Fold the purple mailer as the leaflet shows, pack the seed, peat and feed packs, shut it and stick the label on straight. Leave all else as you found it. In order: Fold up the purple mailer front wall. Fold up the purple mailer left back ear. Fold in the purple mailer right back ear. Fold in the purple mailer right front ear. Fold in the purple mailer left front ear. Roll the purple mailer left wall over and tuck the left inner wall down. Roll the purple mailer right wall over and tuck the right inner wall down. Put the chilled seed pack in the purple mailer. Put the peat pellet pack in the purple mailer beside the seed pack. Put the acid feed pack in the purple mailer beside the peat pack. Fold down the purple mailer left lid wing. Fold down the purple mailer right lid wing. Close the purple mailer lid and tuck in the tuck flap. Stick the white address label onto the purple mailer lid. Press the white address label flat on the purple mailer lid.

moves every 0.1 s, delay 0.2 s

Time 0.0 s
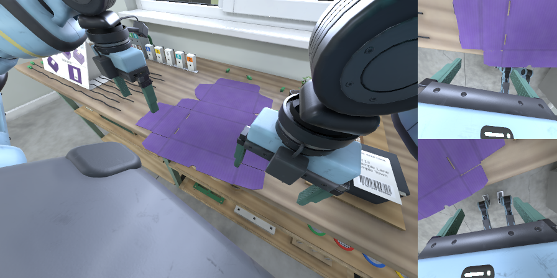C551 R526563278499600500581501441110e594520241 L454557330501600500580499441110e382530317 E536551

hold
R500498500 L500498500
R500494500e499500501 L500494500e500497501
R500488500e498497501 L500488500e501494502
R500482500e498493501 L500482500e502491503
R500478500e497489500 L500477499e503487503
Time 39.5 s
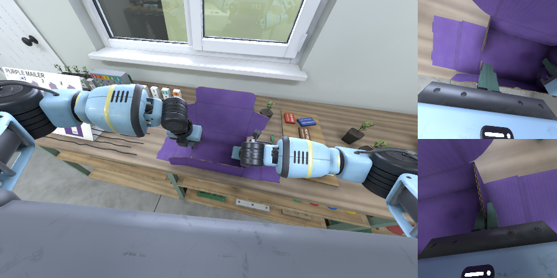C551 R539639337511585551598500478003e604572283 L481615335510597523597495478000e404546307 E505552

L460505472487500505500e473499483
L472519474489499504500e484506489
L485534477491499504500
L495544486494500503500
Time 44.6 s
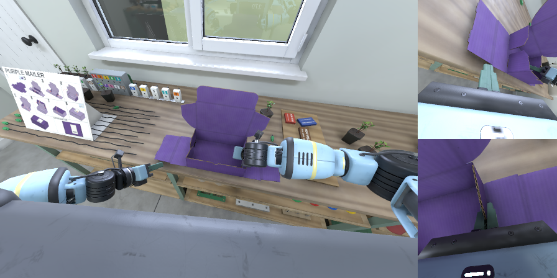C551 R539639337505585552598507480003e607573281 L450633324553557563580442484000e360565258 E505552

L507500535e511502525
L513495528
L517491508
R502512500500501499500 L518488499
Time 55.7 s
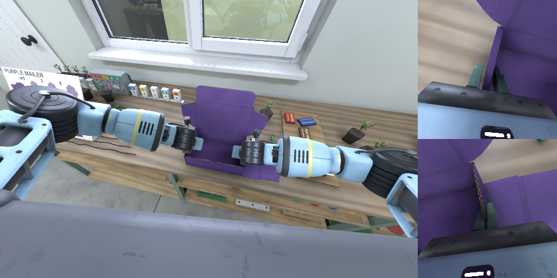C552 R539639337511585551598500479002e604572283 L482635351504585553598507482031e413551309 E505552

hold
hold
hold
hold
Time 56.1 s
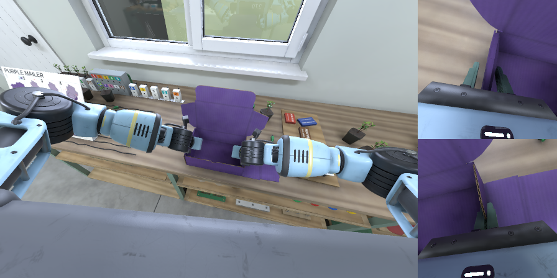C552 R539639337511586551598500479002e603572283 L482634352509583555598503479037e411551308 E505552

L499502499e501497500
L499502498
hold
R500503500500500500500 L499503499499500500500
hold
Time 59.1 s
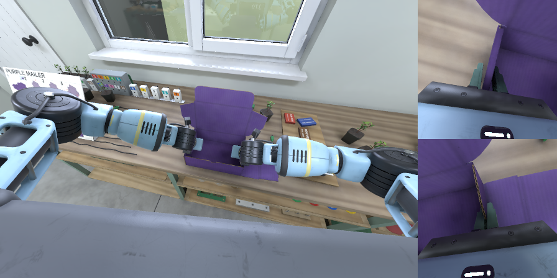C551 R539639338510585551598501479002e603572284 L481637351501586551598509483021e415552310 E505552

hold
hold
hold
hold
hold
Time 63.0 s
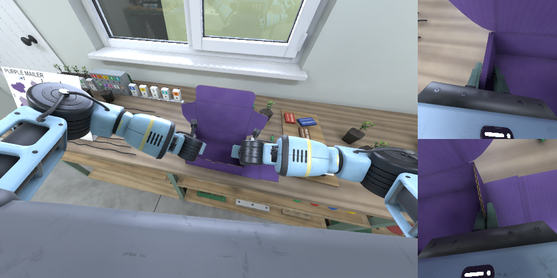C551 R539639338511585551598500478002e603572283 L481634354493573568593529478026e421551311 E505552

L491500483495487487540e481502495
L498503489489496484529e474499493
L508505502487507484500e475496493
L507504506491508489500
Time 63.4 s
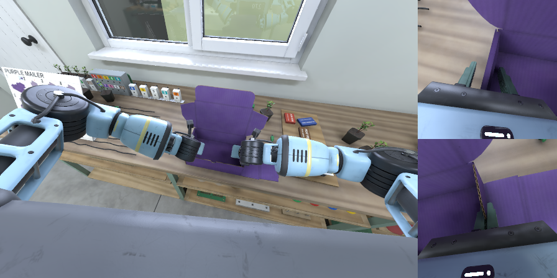C552 R539639338511586551598500479002e603572283 L479634350494576564597519487056e417552310 E505552

hold
L501500500
hold
hold
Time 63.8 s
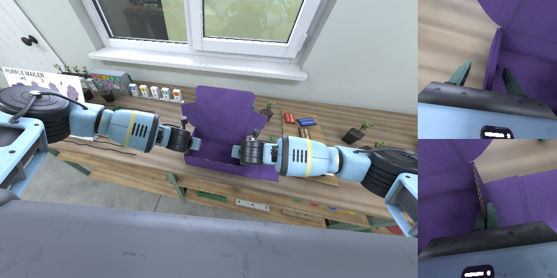C552 R539639338511586551598500478002e603572283 L481635351511584554598501478070e410551308 E505552

hold
L500500500
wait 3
L503502502498500499460
R500501501500500500533 L505503504497501499460
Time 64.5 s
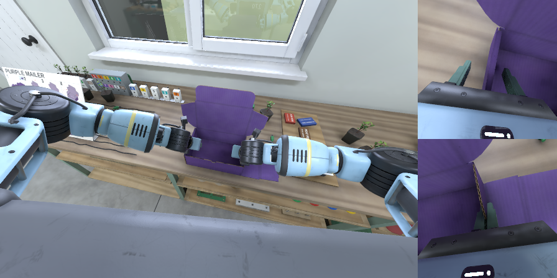C552 R539639338511586551598500478002e603572283 L482634351511584554598502478070e410551308 E505552

R500495504500501500500 L504502503498501499460
R499487506500502500500 L501502501499500500460
R498472502 L499507500500500500463
R498461495e505481504 L500511499
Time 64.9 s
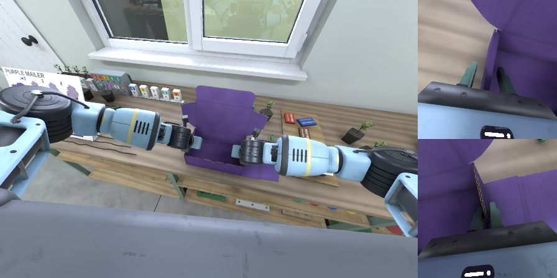C552 R539639338511586550597500478021e603572283 L483635352512585551597500477037e410551308 E505552

R499455492e506477504 L500509498
R500459490500500501465e508481501
R508475481504501506500e523492488
R517491469508502511500
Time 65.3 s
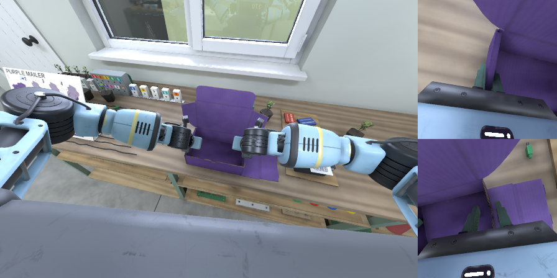C551 R538624338512585551597500477035e605565285 L483636353512585552597500477009e411552309 E505552

R521499463510503514500
R521499464510503515500
R521505467510502515500
R520511470510502515500
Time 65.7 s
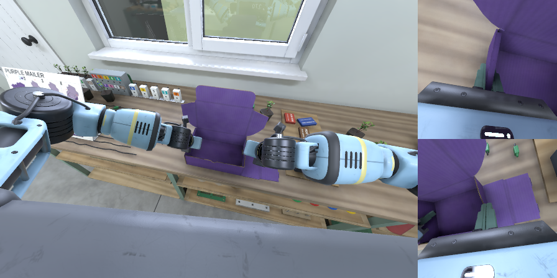C551 R544616325501581559595516475000e618564274 L483636353512585552597500477009e410551309 E505552

R518520474510503514500
R518527477510503514500e521506451
R517530479510502513500
R516528481509501512500
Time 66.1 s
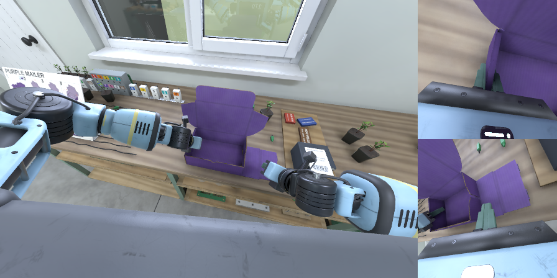C551 R552621312487570570588541476000e633569251 L483636353512585552597500477009e411552309 E505552

R510519488506500508500
hold
hold
hold
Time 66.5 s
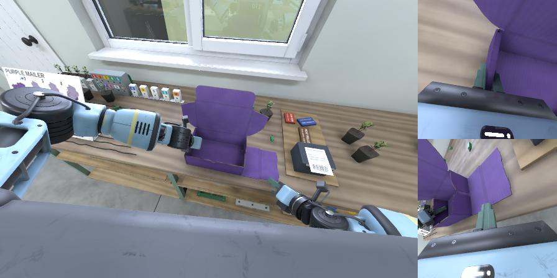C551 R559632303478558578579558480000e638570235 L483636353512585552597500477009e411552309 E505552

hold
R500500500
L500509498499500498500
R498500499 L499509498498500493500
R497500499499501500500 L499509498497500490500
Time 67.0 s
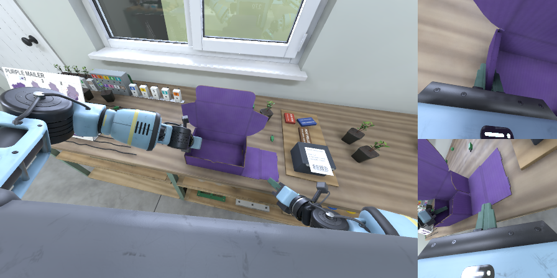C551 R559632303477558579579558480000e638570235 L483636353513585552597499477009e411552309 E505552

R496501499 L499509498497501488500
R500501510 L499509498497501490500
R506501530
R504497535
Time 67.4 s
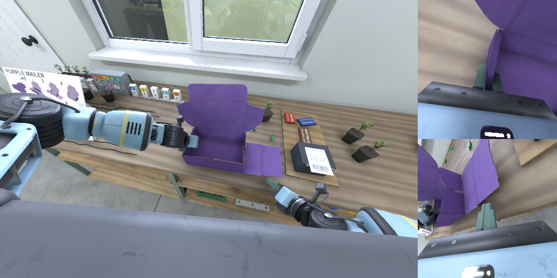C551 R557633303478558578579558479000e638571236 L482636353525584549596485477009e405553306 E505552

R493491521
R484488509e493502517 L501509497500501501500
R482488506
R485492505500500500510 L502509497501502505500
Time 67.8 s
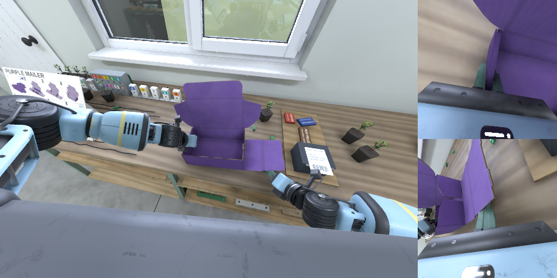C551 R557630313478558578579558479000e636571241 L482636353526583549596482479009e403554306 E505552

R488498504 L502509497502502510500e517498507
R487500504500499500527 L502509497502502512500
R485501505499499500500 L502509497502502510500
R485498506498499500521 L501509497502503508500
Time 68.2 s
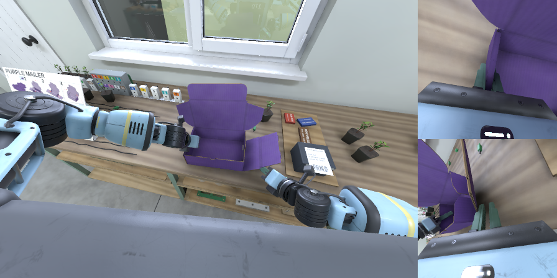C551 R551628315478558578579558479017e633573246 L482636353518585550597491479009e406553307 E505552

R485492507497498501500 L501509497501503506500
R491481508497496503512 L501509497501503505500
R499470509496495506500e510474501 L500509497501503506500
R501471515493495506515e509470505 L500509498501502506500
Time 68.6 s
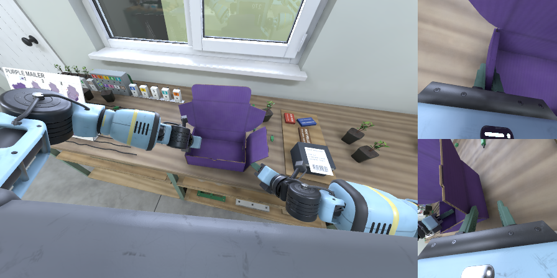C551 R546627317478561576580556478051e630575252 L483636353514585551598497479010e410552308 E505552

R490482525491493505500e499477518 L500509498501501503500
R479493534489492501505e486483534
R476502539487492495500e474485546
R477510535487494487494e464485552
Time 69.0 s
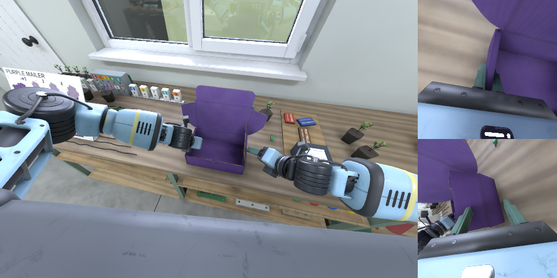C551 R543616326466566567578560480074e632565256 L483636353511585552597501478009e412552309 E505552

R481516528487497478500 L499509498500501501500
R489521517489499473487
R497528507493499472500 L499509498500501500500
R502530501496500476488e463502525 L499509498500501499500
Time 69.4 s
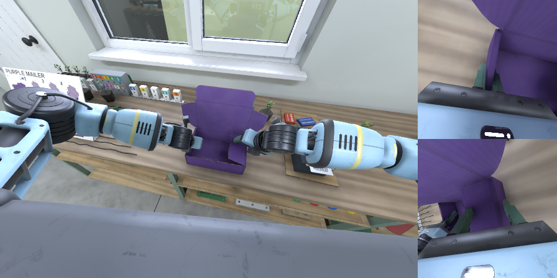C551 R534620339480583551590536477061e617559277 L483636353511585552598501478009e411552309 E505552

R506526500499502482500
R506520499502502488500 L500509498
R509520498502502490500
R509513499503501489491
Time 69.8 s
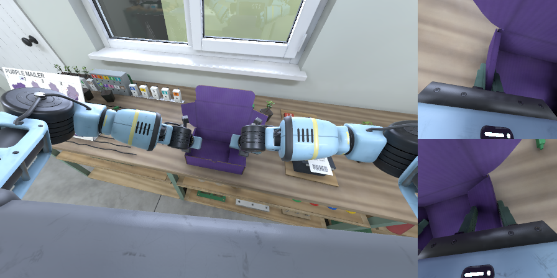C551 R535629340508588547597504475046e602558289 L483636353512585552598500478009e411552309 E505552

R506504502504499487500
R504497504504498486500
R504495505505497486500
R504495504505497487500e484494507
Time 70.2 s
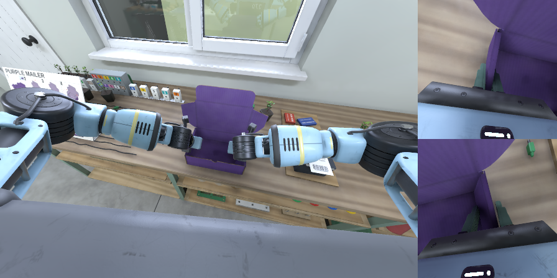C551 R538633340523582552596489475037e596560291 L483636353512585552598500478009e411552309 E505552

R504494504505498487500
R502495504504498489487
R501499502502499494500
hold
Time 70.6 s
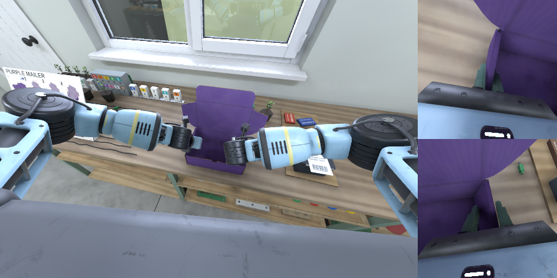C551 R539631342536573559593472478037e590558294 L483636353512585552598499478009e411552309 E505552

hold
R500505501
R499510501
R499516501499501499496
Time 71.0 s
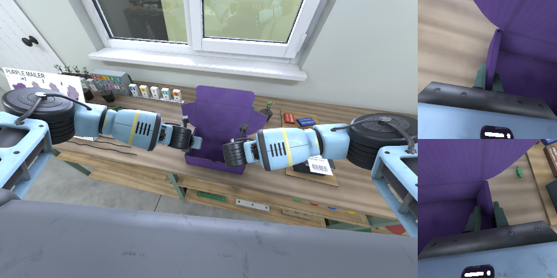C551 R540630342537571560593471478028e588558295 L483636353512585552598500478009e411552309 E505552

R499522501499501499500
R499525500499501499504
R499524500498501499504
hold
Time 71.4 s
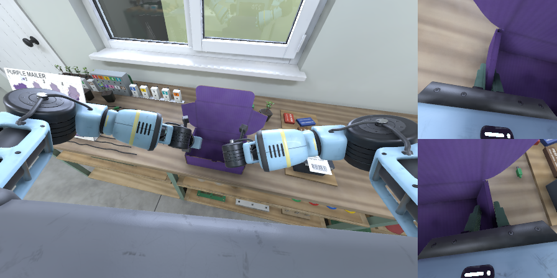C551 R540631343537570561593470478029e588560296 L483637354512585552598500478009e411552310 E505552

R500500503500500500500 L500502503500500500500
hold
hold
hold
